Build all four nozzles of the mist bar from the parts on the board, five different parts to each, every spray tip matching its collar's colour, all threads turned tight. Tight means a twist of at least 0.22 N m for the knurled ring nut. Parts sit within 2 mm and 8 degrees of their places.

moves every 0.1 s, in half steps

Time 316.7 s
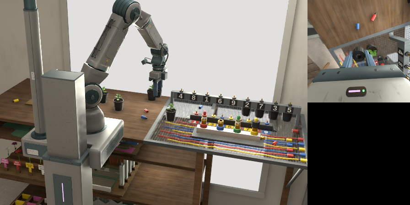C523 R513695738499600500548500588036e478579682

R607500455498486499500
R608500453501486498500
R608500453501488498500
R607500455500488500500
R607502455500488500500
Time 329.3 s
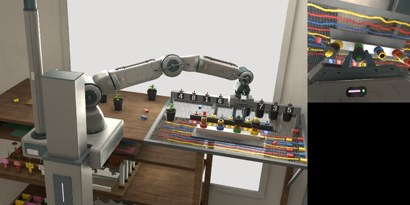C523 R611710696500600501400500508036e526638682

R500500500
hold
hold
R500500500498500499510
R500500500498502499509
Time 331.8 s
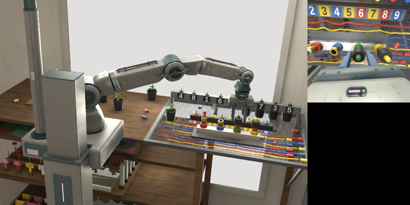C523 R612710697500600500600500497045e528638675

R499500502499392502500
R499500497499392502500
R498500499500392500500
R498500499502392501500
R498498499502392501500
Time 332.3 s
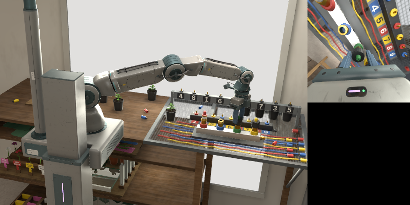C523 R611710697500600500558500581045e528638673

R499500497499392502500
R498498499500414500500e505500487
R499500502500456500500
R500500500500488500500
R500500500
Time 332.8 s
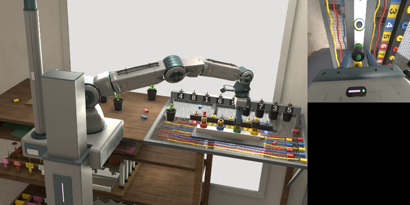C523 R611710697500600500513500599045e529638670

hold
R498500499500500500481
hold
R500500500
hold
hold
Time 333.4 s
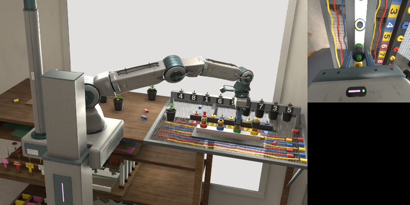C523 R611710697500600500513500599036e529638670

hold
R501500503500544500500
R501500503501588498500
R503500503501608498500
R503500503501610498500
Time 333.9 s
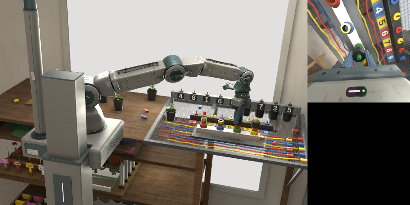C523 R611710697499600500566500575036e528638672

R503500503499610497500
R503500503499610497500
R503500503499608497500
R503500503499608497500
R504500501499610497500
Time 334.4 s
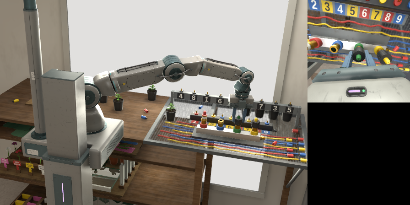C523 R611710697499600500599501487036e528639674

R504500501499610497500
R504500501499610497500
R504500501499608497500
R504500500497608497500
R504500500497610497500
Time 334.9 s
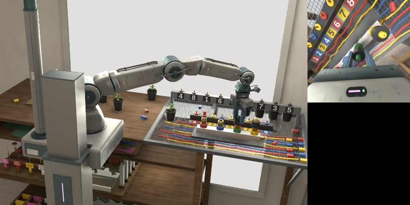C523 R612710697499600501544501410036e528639676

R503500499497610497500
R503500499497610497500
R503500499497608497500
R501500498496608499500
R501500498496610499500
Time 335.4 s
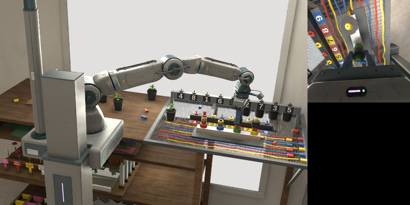C523 R612710696500600502450501413036e527639679

R500500500496610499500
R500500500496608499500
R498500499496608499500
R498500499498610499500
R498500499498602499500
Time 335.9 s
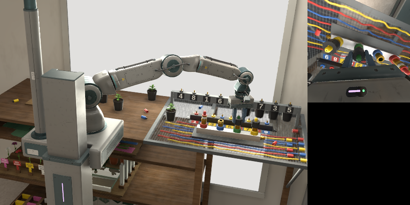C523 R611710696500600501400500494036e526637681

R500500500498566499500
hold
hold
hold
R500500500498500499510
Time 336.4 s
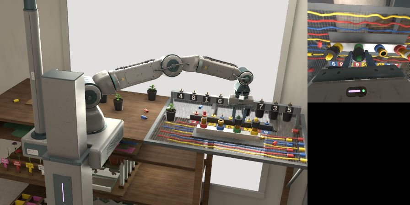C523 R611710696500600501401500513038e526638682

R500500500498500499509
hold
hold
R500498500500476500500
R500498500499434502500
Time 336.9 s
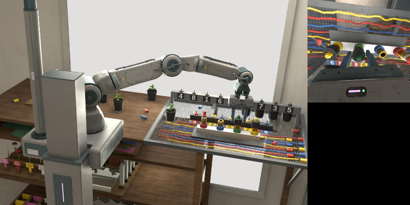C523 R611710696500600500400500501045e526638682

R501500498499404502500
R502502501501394503500
R502500501501392503500
R502500501500392500500
R500500500500392500500
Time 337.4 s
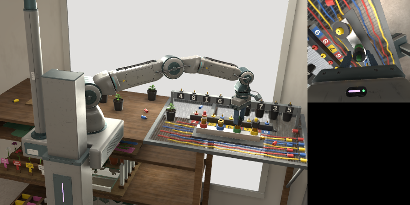C523 R612710696500600500442500419045e527639680

R500500500499392502500
R501498503501390503500
R501500503501390503500
R499500502500392500500
R499500502500392500500
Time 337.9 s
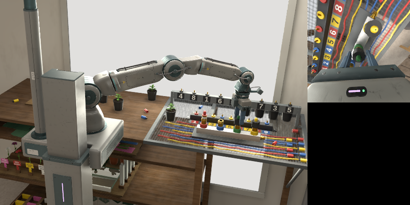C523 R612710697500600500536500407045e527639678

R499498502499392502500
R499500502499392502500
R497502501501392503500
R497500501502392501500
R498500499500392500500
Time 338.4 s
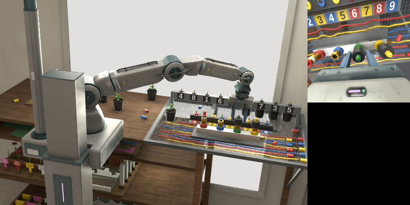C523 R612710697500600500597500477045e528639676

R497498501500390500500
R499498502499390502500
R500498500499392502500
R498502499500392500500
R496500499502392501500
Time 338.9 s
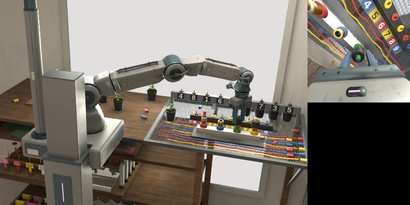C523 R611710697500600500573500569045e528638673

R498498499502392501500
R501500498499392502500e503506482
R500502500499414502500
R498500499500456500500
R498500499
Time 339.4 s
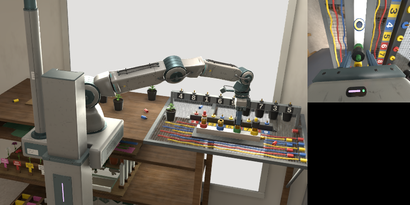C523 R611710697500600500513500599045e529638670

hold
hold
R500500500500500500481
hold
hold
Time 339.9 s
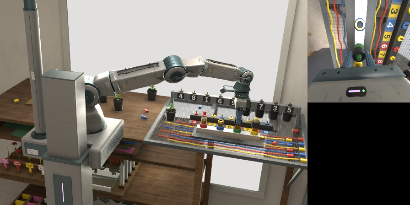C523 R611710697500600500513500599036e529638670

hold
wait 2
R501500503500546500500
R500500504500590500500
R500500504501610498500
R503500503501610498500
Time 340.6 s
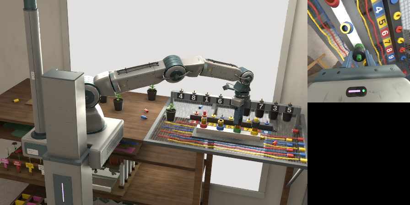C523 R611710697500600500567500574036e528638671

R503500503501612498500
R503500503499612497500
R503500503499612497500
R503500503499612497500
R504500501499612497500
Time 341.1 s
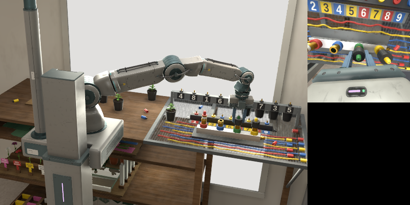C523 R611710697499600500599501484036e528639674

R504500501499612497500
R504500501499612497500
R504500501497612497500
R504500500497612497500
R504500500497612497500
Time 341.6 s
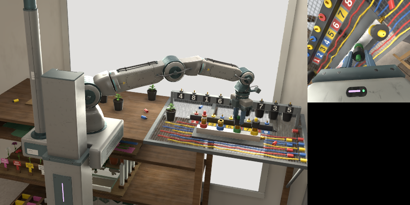C523 R612710697499600501540501408036e528639676

R503500499497612497500
R503500499497612497500
R503500499497612497500
R501500498496612499500
R501500498496612499500
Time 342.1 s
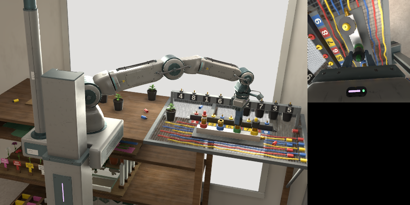C523 R612710696500600502445501417036e527638678

R500500500496612499500
R500500500496612499500
R498500499496612499500
R498500499496612499500
R498500499498608499500
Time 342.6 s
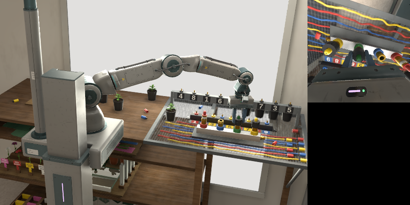C523 R611710696500600501400500502036e526638681

R498500499498580499500
R498500499498552499500
R497500501498538499500
R497500501498534499500
R500500500500496500500
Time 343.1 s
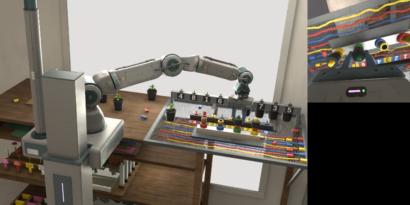C523 R611711697500600500408500540036e526638683

hold
hold
hold
hold
R497498497500512500500
R497498497500526500500
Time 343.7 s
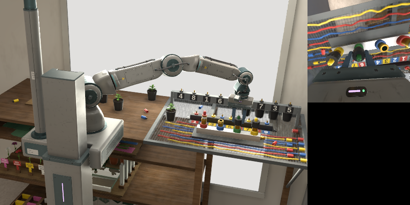C523 R611711697500600500406500535036e526638683

R497498497500524500500
hold
hold
R498498499500504500512
hold
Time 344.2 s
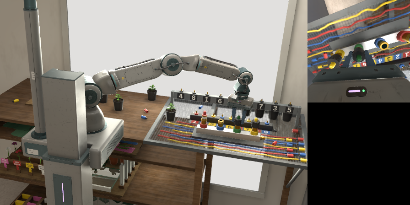C523 R611711696500600500411500545035e525637683

hold
hold
hold
hold
R500478500499500502500
R497456501
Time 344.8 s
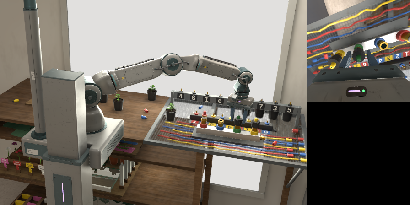C523 R611709696500600500411500546047e525637683

R486428508500496500500
R468418516500492500500
R439436532500488500500
R411470543500486500500
R395490550500484500500
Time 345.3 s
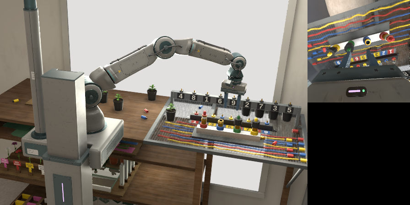C523 R599694702500600500408500540047e515616688

R393496551499484502475
R394502549499482502500
R395504550499482502500
R395500552500482500500
R395500552500482500500
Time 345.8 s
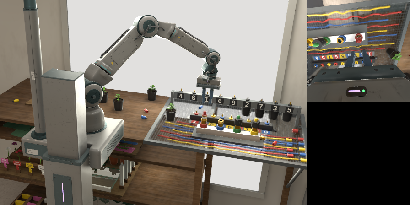C523 R571694715500600500403500525022e495597696

R395500550499480502500
R395502550499480502500
R397502551500480500500e444462502
R395502552500480500500
R395500550499478502500
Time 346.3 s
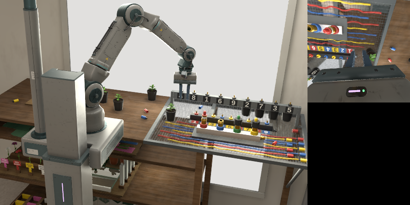C523 R544695729500600500400500507022e479586697

R397500553499478502500
R397500553500478500500
R395502552502478501500
R395502550501478503500
R397502551499478502500
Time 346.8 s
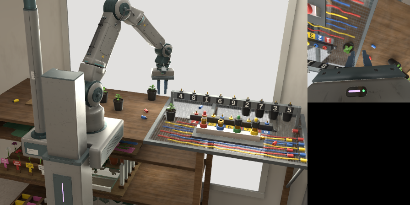C523 R519695741500600500401500488022e465581699

R397502553500478500500
R395500552500478500500
R395502550500476500500e464494504
R397502551500476500500
R397502551500478500500
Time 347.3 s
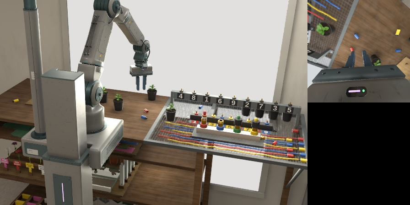C523 R489696755500600500406500466022e454579700

R395500552501478503500
R395502552501478503500
R397502553500478500500
R395502552500476500500
R395502552500476500500
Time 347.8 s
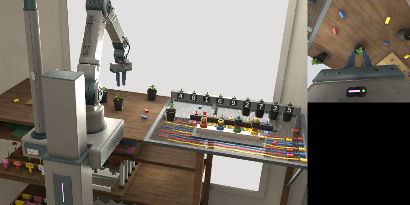C523 R461696769500600500415500447022e444580705

R395502550500478500500
R397502551502478501500
R395502552502478501500e470520529
R395502552500478500500
R397502553500480500500
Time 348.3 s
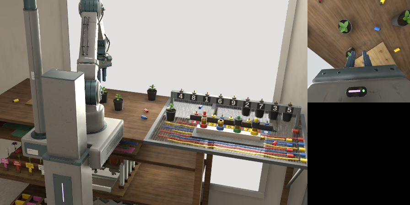C523 R436696781500600500426500433022e435585713

R395502550499480502500
R395502550501480503500
R397502551502480501500
R397504553500480500500
R395504552500480500500
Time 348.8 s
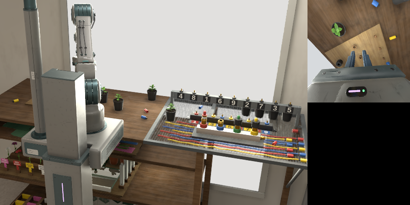C523 R406697795500600499441499419022e423594722

R397506551502480501500
R398508549502482501500
R398520549500484500500e456572543
R401534548500484500500
R413554542502484501500
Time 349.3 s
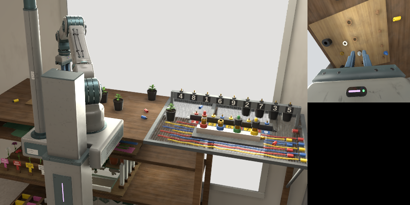C523 R379701808500600499455499411022e411612733

R429568535502484501500
R455566522502486501500
R481554510502488501500
R497528503
R500510500
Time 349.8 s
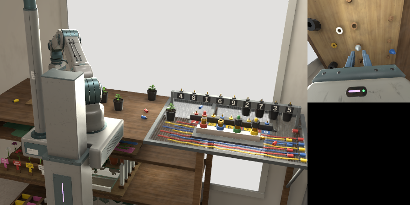C523 R369715813500600500466500406022e404628738

hold
hold
R503518499
R504536501
R504544501498498499500
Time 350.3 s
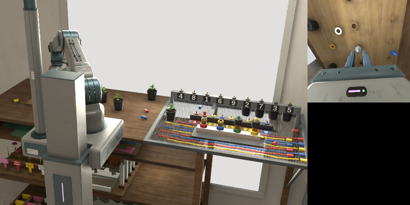C523 R369719813500600500465500406022e404629739

R502532501
R501518498500500500500
hold
hold
hold
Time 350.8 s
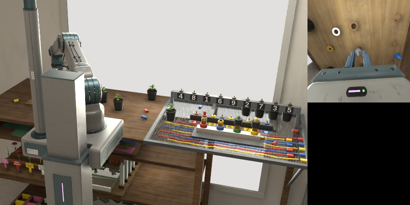C523 R369724813500600500466500406022e403632740

R500500500500500500478
hold
hold
hold
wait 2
R500486500
